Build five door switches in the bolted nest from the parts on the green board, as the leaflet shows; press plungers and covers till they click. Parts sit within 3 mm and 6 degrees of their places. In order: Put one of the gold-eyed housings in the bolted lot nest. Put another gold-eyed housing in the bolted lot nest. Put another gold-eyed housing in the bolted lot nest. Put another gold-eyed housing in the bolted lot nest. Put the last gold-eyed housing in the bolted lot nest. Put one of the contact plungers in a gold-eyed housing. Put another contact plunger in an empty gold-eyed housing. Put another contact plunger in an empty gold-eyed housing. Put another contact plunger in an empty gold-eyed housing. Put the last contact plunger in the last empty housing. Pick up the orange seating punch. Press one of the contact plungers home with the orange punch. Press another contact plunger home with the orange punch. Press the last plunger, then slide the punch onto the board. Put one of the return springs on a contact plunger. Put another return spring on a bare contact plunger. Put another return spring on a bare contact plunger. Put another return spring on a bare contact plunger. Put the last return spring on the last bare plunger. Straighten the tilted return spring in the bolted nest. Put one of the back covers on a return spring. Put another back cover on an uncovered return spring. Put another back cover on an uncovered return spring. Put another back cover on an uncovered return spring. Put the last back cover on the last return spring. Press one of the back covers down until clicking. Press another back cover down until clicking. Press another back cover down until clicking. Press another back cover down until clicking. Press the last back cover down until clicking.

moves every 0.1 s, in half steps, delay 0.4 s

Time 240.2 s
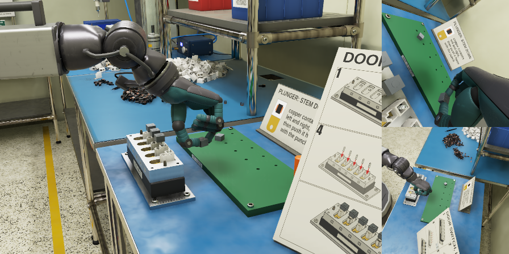C520 R507571424520594472584498554000t518533604i519561605m506533576r492529569l483531561e453525418

R465506509500514502500
R485504505
R498502502
hold
hold
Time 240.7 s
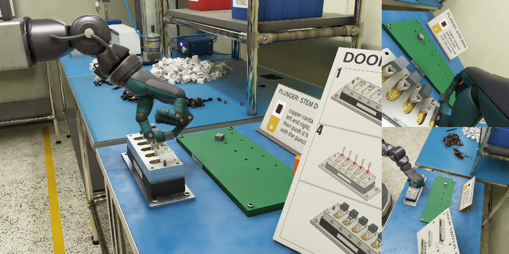C520 R491570428512594468595498531000t518533604i519561605m506533576r492529568l483531561e437524427

R500506500493502489500
R498512500486502479500
R496512502484502476500
R496510502488500483500
R498506502493500489500
R502504498
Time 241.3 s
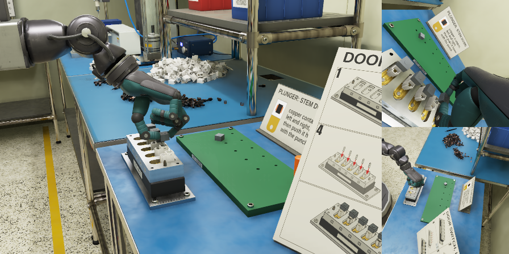C520 R490571428513593466596497529000t518533604i519561605m506533576r492529568l483531561e434525429

R504504498500500500500
R506504497504500504500
R506502497507500511500
R506502497509500515500
R504504498508500517500
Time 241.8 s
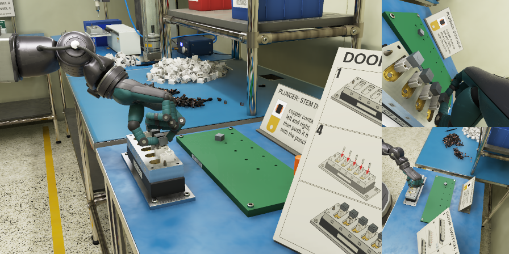C520 R490573428525587458595486529000t518533604i519561605m506533576r492529568l483531561e428531432

R502502498509500515500
R502502500507500511500
R502502500505500507500
hold
hold
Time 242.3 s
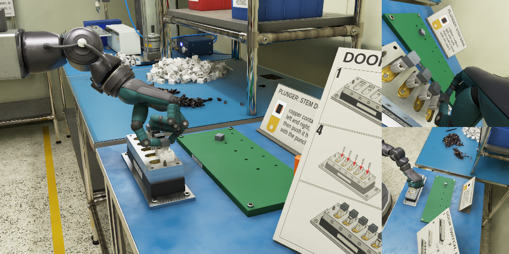C520 R490573427517591463596494528000t518534604i519561605m506533576r492529568l483531561e432528430

hold
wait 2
R502502498
hold
hold
R502502500
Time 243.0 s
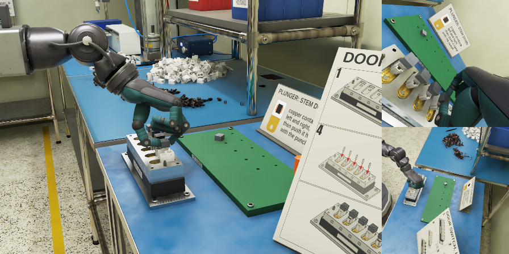C520 R490574428512593466596498528000t518534604i519561605m506533576r492529568l483531561e435527429

hold
Rt500501500i500498499r500500499
Rt501500500i500500501r500500501
Rt500499500i500501500r499500500
Rr500500499
Rt500498500i500501500r500500499
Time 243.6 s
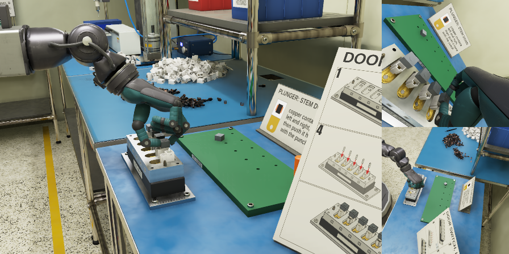C520 R490574427512593466596498528000t517534604i519561605m506533576r492529568l483531561e435527429

Rt500498500i500501500
Rt500495501i499504500
Rt500496500
Rt500499500m500501503r500500502l500500502
Rr500500504l500500506
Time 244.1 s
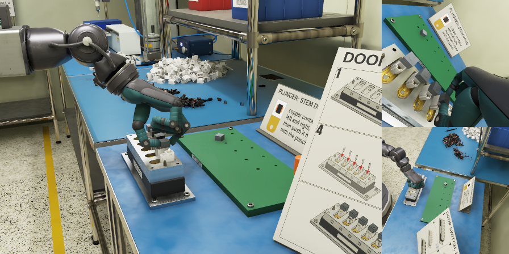C520 R490574427512593466596498528001t518532604i519563605m506533576r492529569l483531561e435527429

R502498500m500501503r500500505l499501505
R502494500m500501503r500501503l499501504
R502488500m500501503r499501503l500501502
R500482500m500501503r499502504l500500504
R511480515500494502500t500498500i500501500m500501503r500501503l500501502
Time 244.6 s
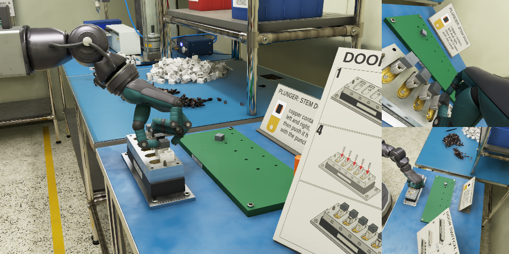C520 R490574427512593466596498528007t518529604i518567605m507533578r492529572l482531564e435527429

R530482543500486502500m500501503r500501502l500500502
R546492567500476502500i500501500m500501503l501500502
R555504580500468500500m500501503
R556516584502464500500m500501503
R554526582502462500500
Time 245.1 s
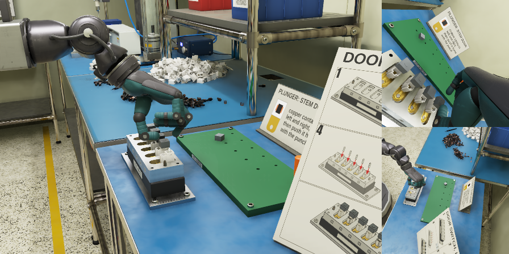C520 R492570430512593466595499531008t518528604i518567605m507535582r491531578l482532569e435524429

R553532579502462500500
R551532579502462500500
R553534579502462502500
R553536579502464502500
R547534571502470500500
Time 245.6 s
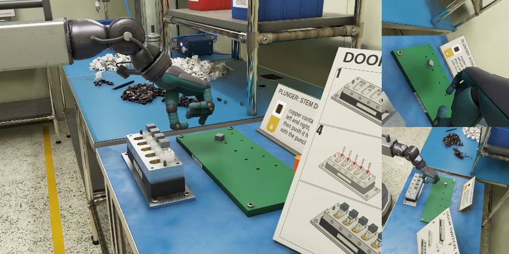C520 R505573450521593471582500557010t518527604i518568605m507536586r491531579l482532570e449525439

R535532552502478500500
R521524530502488500500
R509512513
R502502502
hold
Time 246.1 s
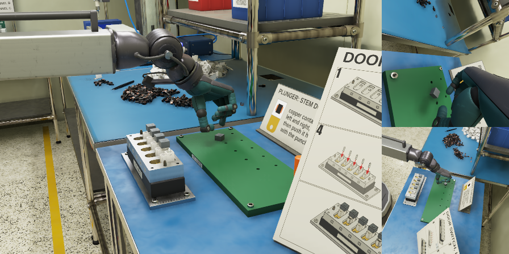C520 R518581470527594478562501579010t518527604i518568605m507536586r491531579l482532570e466532450

hold
hold
R500508498
R500514498500498498500
R502518500
R502518500
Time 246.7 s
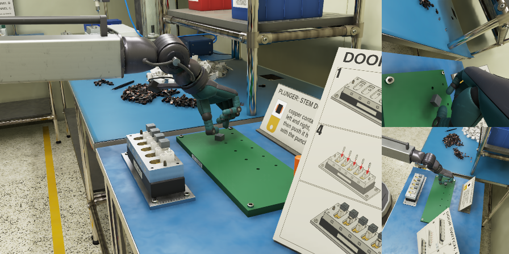C520 R520584473528594480559500581010t518527604i518568605m507536586r491531579l482532570e469535452

R500516500
R500512498
R500508498
hold
R502502500
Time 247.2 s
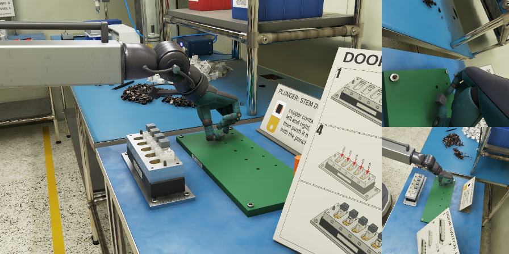C520 R520587473529594480558500581010t518527604i518568605m507536586r491531579l482532570e469538452

Rt500502500i500498500
Rt500505500i501495500
hold
Ri501495499
R500502498t500502500i500495499
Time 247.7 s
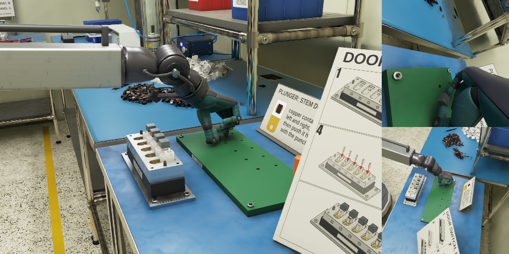C520 R520589473529594480558499581010t518527604i518568605m507536586r491531579l482532570e469539452

hold
Rt500498499i500499499r500500499
Rt500501498i500498498m500499497r500499496l501500498
Rm500498496l501499496
R500494500t500503499i500498499m500498496r500499496
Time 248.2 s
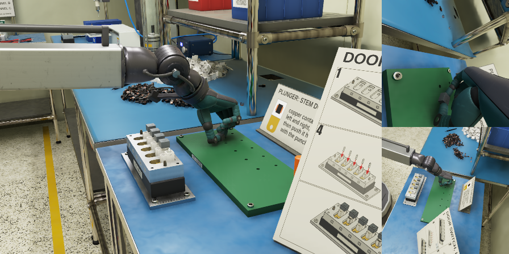C520 R520589473529594480558499581002t518532604i518562605m507536586r491531579l482532570e469540452

R498488496i500498500m500498496r500499496l501499497
R494474483500502500500t500501500m500499496r500499496l501500497
R485464466500508500500r500499496
R473458443500516500500m500500498
R463462426502524500500
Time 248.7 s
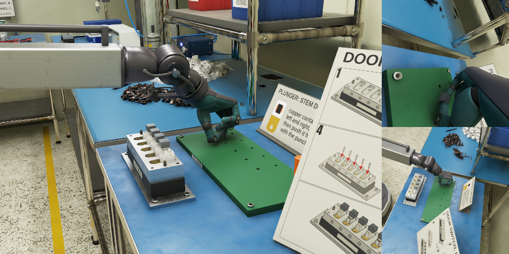C520 R520588473529594480558500581000t518533603i519561604m507534582r492530575l483531566e469539452

R458462418500530500500
R458464414500534502500
R460464416500536502500
R460466416500536500500
R458470414498536500500i501497498m500500499r500500497
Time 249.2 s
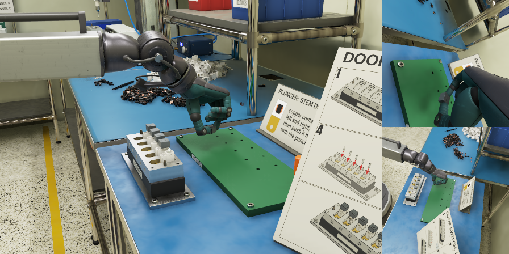C520 R514579460526594477568499573000t518533604i518561605m507533579r492529572l483531563e462532444

R458474414498536500500t500502499i501495498m500500498l501500499
R460488414498532500500r500500497
R462502418498528500500m500500498r500500497
R468508431500520502500
R477506452500514502500
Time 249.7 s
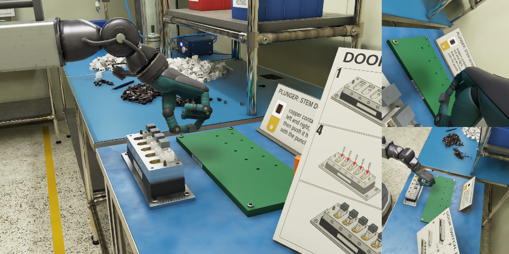C520 R502571438518594471588498548000t518533604i519561604m507534578r492529571l483531563e448525433

R489504473i501496498
Rt500501499m500500501
Rr499500499l500500501
Rm500500502r499500500l500500502
R502502500498502498500
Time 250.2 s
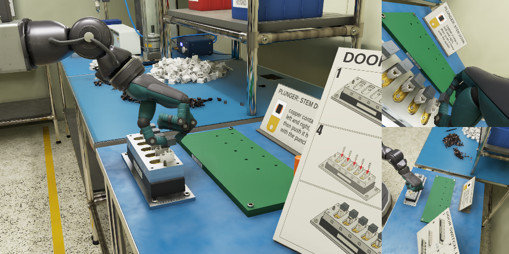C520 R493571421512594468595498530000t518533604i519561605m507534576r492529569l483531562e438524422

R500506500491502489500
R496510502486504481500
R494510503486502479500
R496510504488500481500
R500506502
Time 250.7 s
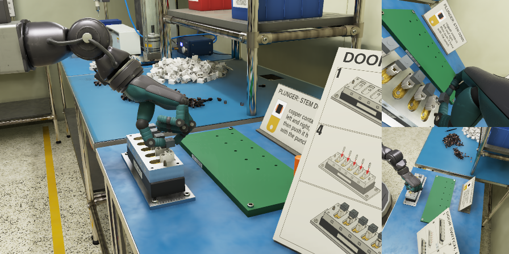C520 R493571420513594467596498529000t518533604i519561605m507534578r491529570l482531563e437524422

R502504498
R506504497
R506504497504500504500
R506502497505500509500
R504502498509500513500
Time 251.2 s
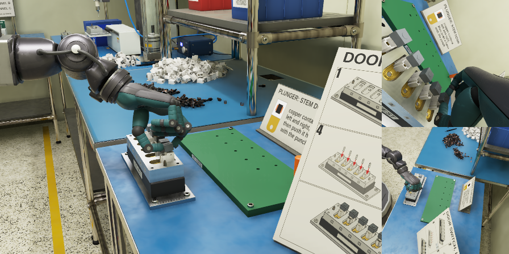C520 R493573420525587458595487529000t518533604i519561605m507534578r491529570l482531563e430531426

R504504498510500517500
R504502500510500517500
R502502500507500513500
R500502500503500506500
hold
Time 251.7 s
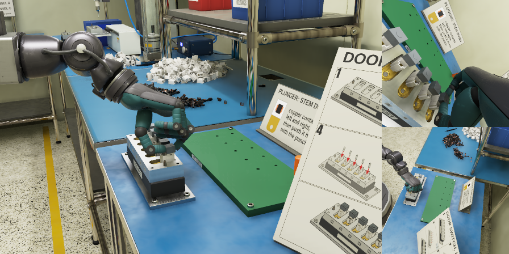C520 R493573420519591462595492529000t518533604i519561605m507534578r491529570l482531563e433529424

hold
hold
Ri500497499
Rt500501500i500499500r500500499
Rt500499500i500501500r500499500l501500500
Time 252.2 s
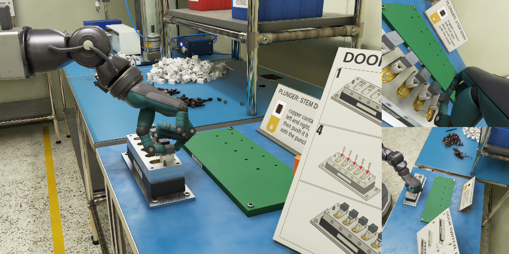C520 R493574420512593466596498529000t518533604i519561605m507534578r491529570l482531563e437527423

Rr499500500l500500499
Rt500498500i500501500r500500499l499500500
Ri500501500l500500501
Rt500496501i500503500l501500501
Rt500496500l501500500
Rt500498499i499503500m500501502r500501502l500500502
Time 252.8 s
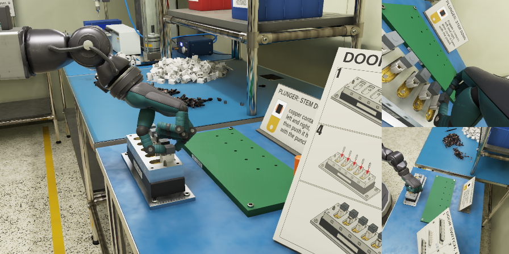C520 R493574420512593466596498529001t518532604i519562605m507534578r491529571l482531562e437527423

Rt500501499m500501505r500501503l500501504
Rm499502507r500502504
R502496500r500501503l500502504
R502490500r500501503l500501502
R502484500m500501502l500501502
